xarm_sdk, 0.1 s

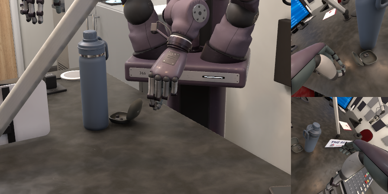R 601 -308 1040, 0 0 -100, 100 0 0, 114, tips 15 -24 137, 21 109 141, 4 109 141, -13 110 136, -28 111 118. L 690 24 830, -10 -14 -98, -97 24 7, 1, tips 15 -29 139, 15 -55 140, 7 -35 69, -9 -34 60, -22 -34 54. Camera 1846 297 1284, -91 -24 -34, -25 97 -2
right.set_servo_cartesian([600.5, -307.9, 1039.6, -179.8, 0.0, 90.0])
right.set_gripper_position(850)
right.move_thumb(15.1, -24.4, 137.4)
right.move_index(21.1, 109.2, 140.6)
right.move_middle(3.9, 109.5, 140.5)
right.move_ring(-12.6, 110.0, 135.9)
right.move_little(-28.1, 111.1, 118.2)
left.set_servo_cartesian([689.8, 23.7, 830.4, 176.1, -9.5, -103.1])
left.set_gripper_position(11)
left.move_thumb(15.3, -28.7, 139.2)
left.move_index(14.8, -54.9, 140.3)
left.move_middle(7.1, -35.5, 68.5)
left.move_ring(-9.1, -34.3, 60.3)
left.move_little(-22.2, -34.0, 54.2)

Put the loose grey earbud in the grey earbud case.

right.set_servo_cartesian([600.6, -307.9, 1039.5, -179.9, 0.0, 90.0])
left.set_servo_cartesian([675.6, 21.8, 844.4, 177.6, -8.1, -91.8])
left.set_gripper_position(3)
left.move_thumb(16.0, -38.5, 136.6)
left.move_index(16.8, -44.5, 136.9)
left.move_middle(7.1, -36.2, 66.5)
left.move_ring(-9.1, -34.7, 58.9)
left.move_little(-23.2, -35.0, 52.2)
